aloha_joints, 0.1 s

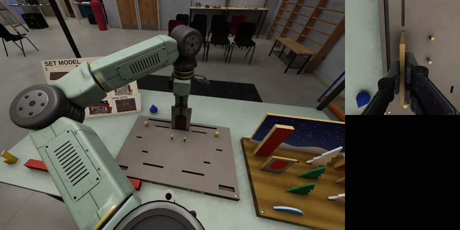R joints -39 107 68 111 66 103 36, 614 -146 120, 0 0 -100, -91 41 -1, 5. Torso joints 608. Base. Camera 236 -19 468, 71 -17 -69, -23 -97 0
[-0.680, 1.869, 1.190, 1.941, 1.148, 1.793, 0.629, 0.04, 0.608, 0.000, 0.000, 0.000]

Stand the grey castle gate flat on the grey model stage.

[-0.681, 1.863, 1.197, 1.948, 1.155, 1.786, 0.626, 0.00, 0.608, 0.000, 0.000, 0.000]
